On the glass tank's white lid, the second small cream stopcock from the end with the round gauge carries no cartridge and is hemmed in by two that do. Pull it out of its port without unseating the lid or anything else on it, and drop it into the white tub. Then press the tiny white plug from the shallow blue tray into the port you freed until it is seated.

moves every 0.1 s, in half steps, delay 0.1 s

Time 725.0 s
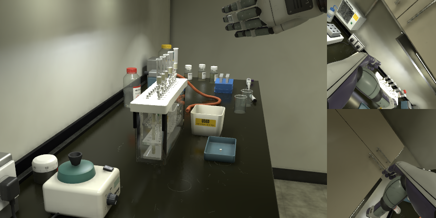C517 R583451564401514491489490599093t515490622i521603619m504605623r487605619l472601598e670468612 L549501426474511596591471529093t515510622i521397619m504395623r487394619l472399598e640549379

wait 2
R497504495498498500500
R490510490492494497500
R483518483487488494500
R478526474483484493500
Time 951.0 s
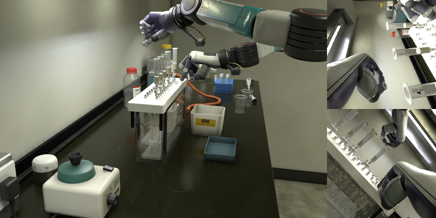C517 R522561534440577521421438503000t522545580i518550619m506537587r491531578l480532571e624531586 L488531516420560499514518403000t517459603i520447602m507466578r492470571l482469563e582515433

R500498502 L500500502
hold
hold
hold
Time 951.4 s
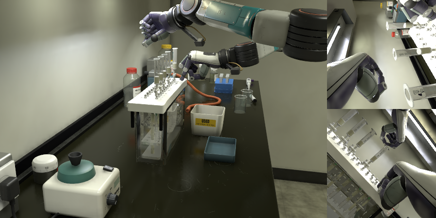C517 R522561534440577521421438503000t522545580i518550619m506537587r491531578l480532571e624531587 L488531517420560500514518403000t517459603i520447602m507466578r492470571l482469563e582515433

R494502497500512500500
R489504494500524500500e470502462
R486504489500528500500
R485504493500530500500
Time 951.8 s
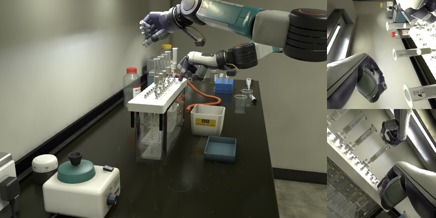C517 R520561534443577528422438512000t522545580i518550619m506537587r491531578l480532571e621531583 L488531517420560500514518403000t517459603i520447602m507466578r492470571l482469563e582515433

R489504496500532500500
R491502496500530500500
R493500493500522498500
R497500493500514500500
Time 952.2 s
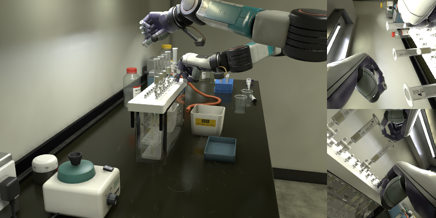C517 R518562533451578539427439530000t522545580i518550619m506537587r491531578l480532571e614533571 L488531517420560500514518403000t517459603i520447602m507466578r492470571l482469563e582515433

R499498496500504500500
R498500498500496500500
R500498498502486500500e507492518
R503500496502476500500
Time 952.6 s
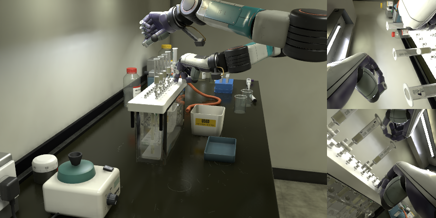C517 R517562532452578540427439530000t522545580i518550619m506537587r491531578l480532571e613534568 L488531517420560500514518403000t517459603i520447602m507466578r492470571l482469563e582515433

R503498496500472500500
R502498498498474500500
R503498496500474502500 L502498500
R501500496500472500500
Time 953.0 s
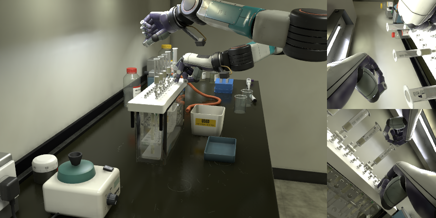C517 R517562531445578530423439515000t522545580i518550619m506537587r491531578l480532571e617533575 L489531517420560500514518403000t517459603i520447602m507466578r492470571l482469563e582515433

R499500496500474500500e519492530 L498500498
R498496498498478500500
R500498498498486500500
hold
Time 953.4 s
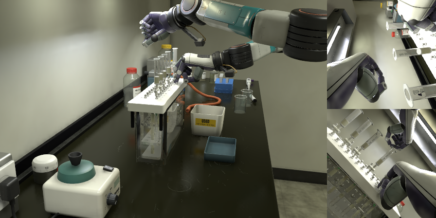C517 R517562530440578519421439501000t522545580i518550619m506537587r491531578l480532571e621531582 L488531517420560499514518403000t517459603i520447602m507466578r492470571l482469563e582515433

hold
R502498502
R504498503500502500500
R502498500500512500500
